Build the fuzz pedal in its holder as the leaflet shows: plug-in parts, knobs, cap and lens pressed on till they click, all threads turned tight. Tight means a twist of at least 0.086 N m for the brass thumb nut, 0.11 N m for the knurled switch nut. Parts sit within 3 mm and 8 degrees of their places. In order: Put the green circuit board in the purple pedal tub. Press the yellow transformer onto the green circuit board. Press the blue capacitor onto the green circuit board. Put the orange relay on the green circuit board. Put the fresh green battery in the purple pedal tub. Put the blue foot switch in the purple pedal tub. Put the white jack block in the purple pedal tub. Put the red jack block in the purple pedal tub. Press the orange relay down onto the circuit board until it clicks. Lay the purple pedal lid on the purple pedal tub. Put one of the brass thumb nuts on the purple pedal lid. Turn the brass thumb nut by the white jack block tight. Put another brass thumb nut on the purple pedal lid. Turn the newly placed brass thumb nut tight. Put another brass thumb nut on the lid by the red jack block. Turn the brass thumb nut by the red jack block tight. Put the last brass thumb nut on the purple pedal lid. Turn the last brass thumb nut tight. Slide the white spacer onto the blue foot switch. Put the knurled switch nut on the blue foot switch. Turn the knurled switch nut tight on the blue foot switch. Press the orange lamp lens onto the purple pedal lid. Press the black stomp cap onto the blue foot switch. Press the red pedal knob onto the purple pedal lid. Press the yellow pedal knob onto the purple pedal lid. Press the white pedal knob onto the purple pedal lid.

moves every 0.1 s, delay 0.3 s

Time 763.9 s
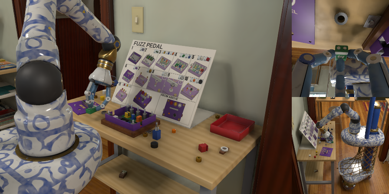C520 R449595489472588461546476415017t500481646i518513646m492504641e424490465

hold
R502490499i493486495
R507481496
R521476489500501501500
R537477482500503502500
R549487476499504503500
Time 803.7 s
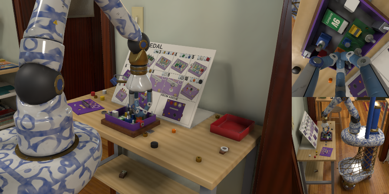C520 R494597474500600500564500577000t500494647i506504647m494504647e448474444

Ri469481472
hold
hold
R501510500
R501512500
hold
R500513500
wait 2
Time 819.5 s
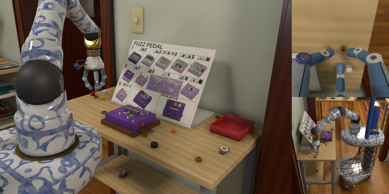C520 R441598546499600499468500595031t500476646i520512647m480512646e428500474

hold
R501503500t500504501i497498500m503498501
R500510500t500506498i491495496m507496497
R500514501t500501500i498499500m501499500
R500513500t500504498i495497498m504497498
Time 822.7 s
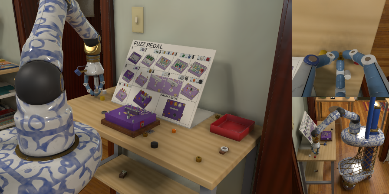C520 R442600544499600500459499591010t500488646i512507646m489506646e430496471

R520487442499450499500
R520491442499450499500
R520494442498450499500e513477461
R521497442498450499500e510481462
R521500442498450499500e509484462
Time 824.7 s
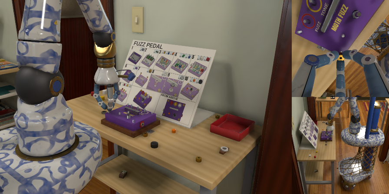C520 R466592477500600501434501425010t500488646i512507646m489507646e445467426

R500505499
R500504500
Rm509496496
hold
hold
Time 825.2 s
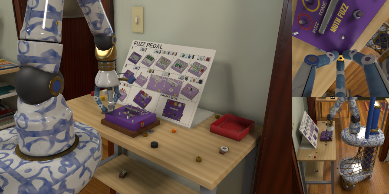C520 R466595477500600501434500425010t500488646i511507646m489507647e447468429

R501500499500524500500
R501499499500547500500
R500500499500555500500
R500500499500556500500
R500500499500556501500
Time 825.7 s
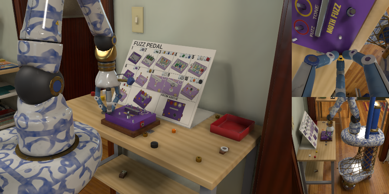C520 R466595477500600501418500442010t500488646i512507646m489507647e446468429

R500500499500555501500
R500500499500555500500
R500500500499556500500
R500500500500556501500e492501504
R500500500500555500500
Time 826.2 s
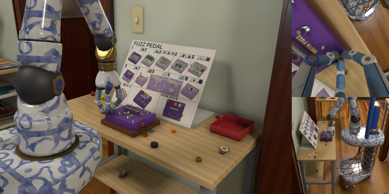C520 R466595477500600501409499541010t500488646i512506646m489507647e444468430

R500500500500555500500i491497496m507495496
R500500500500556500500
R500500500500556500500
R500500500500555500500
R500500500500555500500
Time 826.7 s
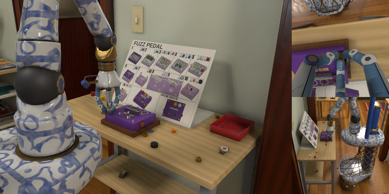C520 R466595476500600500501500600010t500488646i512507646m489506646e440468432

R500500500500555500500
R500500501501556500500e490501505
R500500500501556500500
R500500500500555500500
R501500500500555500500
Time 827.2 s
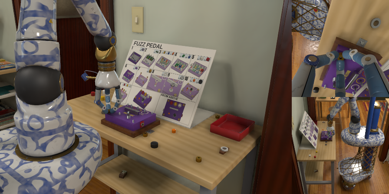C520 R466595476500600500581500558010t500488646i512507646m489506646e438469433

R501500500500555500500
R501500500500555500500
R501500500500556500500e484505508
R501500500500556500500
R501500500500555500500i492496496m508498496
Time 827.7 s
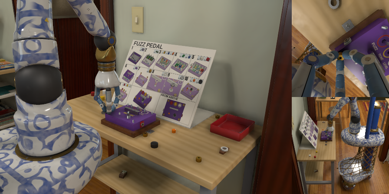C520 R466595476500600500591500459010t500487647i512506646m489506646e432470436

R501500500500555500500
R501500500500556500500
R501500499500552500500
R500500499499532500500
R500500499499511500500
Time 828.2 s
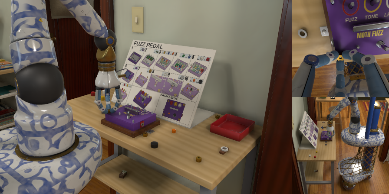C520 R466595477500600500499500400010t500487647i511506646m489507647e422474441

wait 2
Rt500503498i496498498m504498498
Rt500501500i499500500m501500500
R501499499500500500500t500499500i501501500m499501500
Rt500499500i501501500m499501500
Rt500498500i502501500m498501500
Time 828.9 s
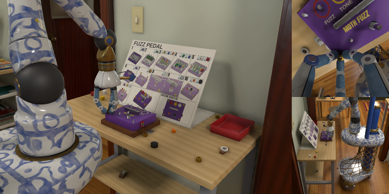C520 R466595476500600500471500404011t500487647i512506646m489507647e418475443

R500500500t500498500i503502500m498501500
Rt500497500m498502500
hold
hold
hold
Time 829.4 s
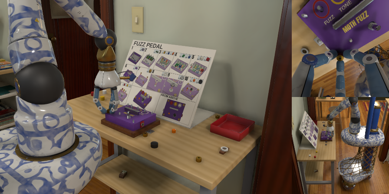C520 R467595476500600500470500404018t500483647i515508646m485509647e418475443

hold
R500499500
R500496500
R500492500
R500492500500487500500
R500495499500465500500
R500499500500449500500
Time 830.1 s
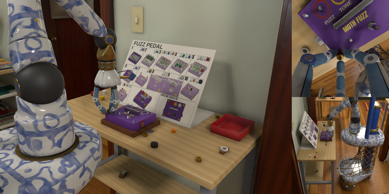C520 R467593476500600500470500404020t500482647i515509646m485510647e418475442

R500500500500444500500
R500499500500444500500
R500499500500444500500
R501500500500444500500
R500500500500444500500
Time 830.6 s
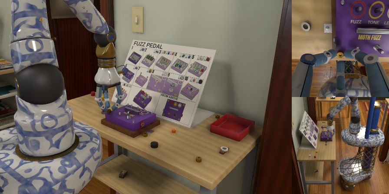C520 R466592476500600500546500411020t500482647i515509646m485510647e425471437

R500500500500444500500
R500500500500445500500
R500499500500445500500e506499496
R500499500500444500500
R500500500500444500500
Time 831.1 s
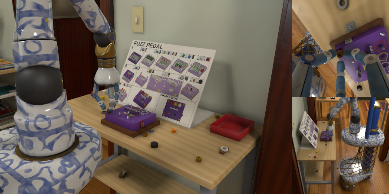C520 R466592476501600500600499496020t500482647i515509646m485510647e433469432

R500500500500444501500
R500500500500444500500
R500500500500444500500
R500500500500444500500
R501500500500444500500
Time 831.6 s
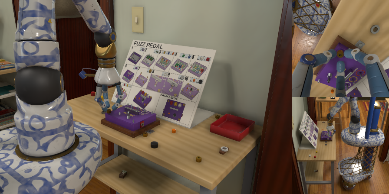C520 R466592477500600501553499585020t500482647i515509646m485510647e437468430

R500500500500444500500
R500499500500444500500
R500499500500444499500
R500500500500444499500
R500500500500443500500
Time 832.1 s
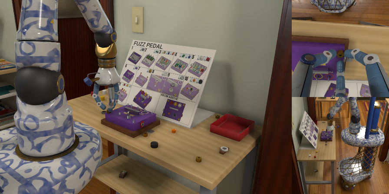C520 R466592477499600501443499582020t500482647i515509646m485510647e441468429

R500500500500444500500
R500500499500444500500
R500500499500444500500
R500500500500444500500
R500499500500444499500e500500500
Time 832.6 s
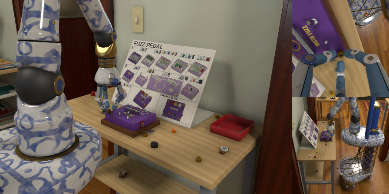C520 R466592477499600501400499501020t500482647i515509646m485510647e443467428

R500503500500456499500
R500509500500479500500
R500509500
R500504500500500500500
hold
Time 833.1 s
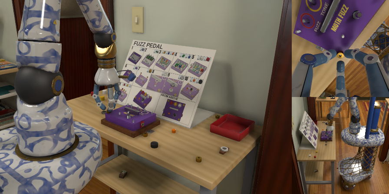C520 R466594476500600500439500420020t500482647i515509646m485510647e445468429

hold
Rt500504499i498499500m503498499
Rt500506499i496498500m505496499
Rt500506500
Ri496498500m503498500
Rt500503498i495497497m505497497
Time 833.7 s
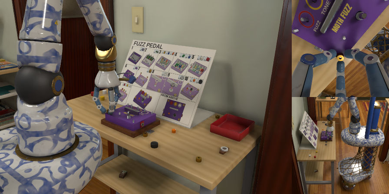C520 R466595476500600500440500420017t500484647i515508646m486509647e445468430

Rt500507495i491494494m510494494
R500500500500504500500i491495494
R500500500500523500500t500507496
R500500500500544500500
R500499500500554500500t500508496i491495495m510493494
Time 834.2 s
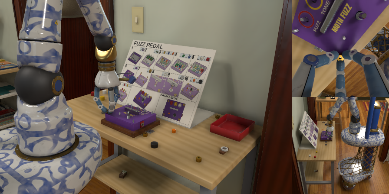C520 R466595476500600500438500422010t500487646i511506646m489507646e445468430

R500499500500556500500t500509496i489494494m511492493
R500499500500557500500t500510495i487494493m513491492
R500499500500556500500t500511494i486493492m513490491
R500499500500556500500e492501503
R501499500500556500500
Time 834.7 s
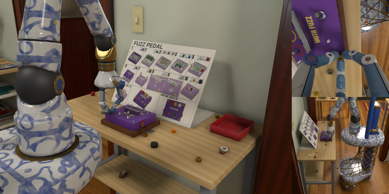C520 R466595476500600500400500495009t500488646i511506645m489507646e443468431

R500499500500556500500
R500499500500556500500
R500499500500556500500
R500499500500557500500e491501504
R501499500500556500500
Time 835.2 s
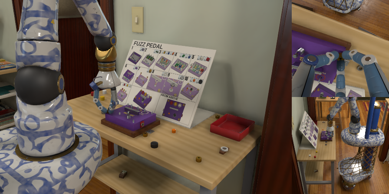C520 R466595476500600500456500590009t500488645i511506645m490507646e440469432

R501499500500556500500
R500499499501556500500
R500499499500556500500
R500499500500556500500e487502506
R500499500500556500500
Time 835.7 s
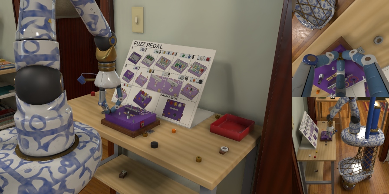C520 R466595477500600500548500588009t500487645i511506645m490507645e436469434

R500499499500556500500m512489492
R500499500500556500500
R500499500500556500500e483505508
R500499499500556500500
R500499499500556500500
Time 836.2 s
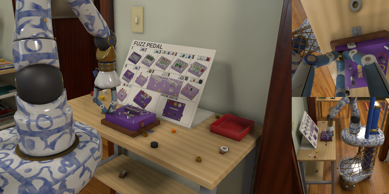C520 R466595476500600500600500501009t500487645i511506645m490507645e430470437

R500499500500556500500
R500499500500556500500e475512513
R500499500500556500500
R500499500500556500500
R500499500500552500500
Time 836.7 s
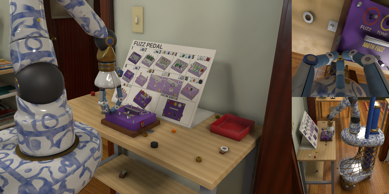C520 R467595476500600500540500408009t500487646i511506645m489506646e418476444

R500499500500533500500i488494493
hold
Rt500509496i490495495m510491493
Rt500507496i493496496m508492494
hold
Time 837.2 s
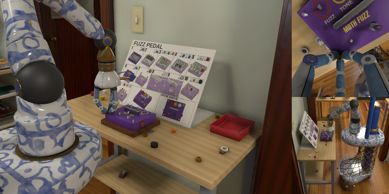C520 R467595476500600500470500405009t500487645i511506645m489506646e409482449

hold
Rt500504498i496498498m504496497
Rt500500501i499500500m501500500
Rt500499500i501501500m499500500
Rt500499500i501501500m499500500
Rt500498499i502501499m498501499
hold
Rt500499500i501501500
Rt500499501i501501501m498501501
R500499500t500499501i502501501
Rt500498501
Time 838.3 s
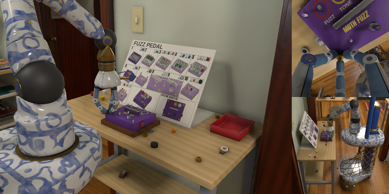C520 R467595476500600500471500404017t500483646i514508646m486508646e409481449

R500496500
R500492500t500499500m499501500
R500492499499488500500
R500496499499465500500
R501499500500449500500
R501499500500444500500
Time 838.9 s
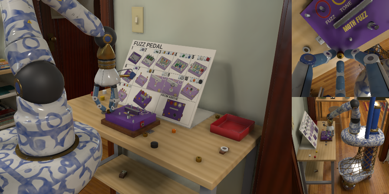C520 R467592476500600500478500403020t500482647i515509646m484509646e409480447

R500499500500444500500
R499500500501444500500
R500500500501444500500
R500499500500444500500
R500499500500444500500
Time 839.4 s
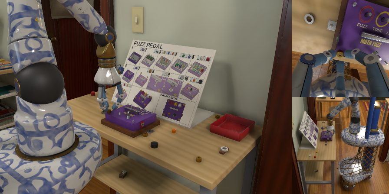C520 R467592476500600500563500422021t500482647i515509646m484509646e419473440

R500500500500445500500e513496493
R500500500500445500500
R500500500500444500500
R501499500500444500500
R500499500500444500500
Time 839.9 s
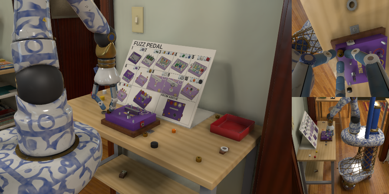C520 R466592476500600500596500527021t500482647i515509646m484509646e431469433

R500500500500444500500
R500500500500444500500
R500500500500444500500
R500500500500444500500
R500500500500444500500e503500499
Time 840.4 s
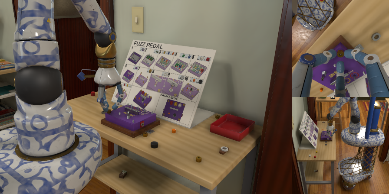C520 R466592476500600501523499597021t500482647i515509646m484509646e437468431

R500499500500444500500
R500500500500444500500
R500500500500444499500
R500500500500444499500
R500499500500444500500
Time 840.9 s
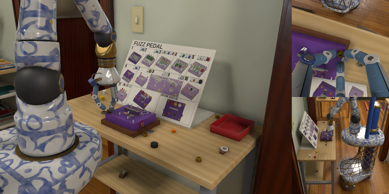C520 R466592476499600501427499568021t500482647i515509646m484509646e440468429

R500499500500444500500
R500500500500444500500
R500500499500444500500
R500500500500444500500
R500503500500456500500
